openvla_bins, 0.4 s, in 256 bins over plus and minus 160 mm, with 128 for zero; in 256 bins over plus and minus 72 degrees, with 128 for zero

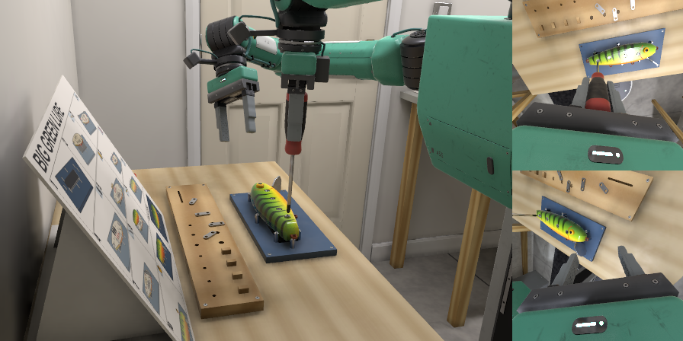R -39 -80 1026, 11 98 -15, -70 18 69, 70. L 59 -63 775, -3 94 34, 8 -33 94, 29. Base. Camera 387, 3 -94 -34

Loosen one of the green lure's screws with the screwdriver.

128 128 128 128 128 128 161 127 128 127 125 213 159 43 128 128 128
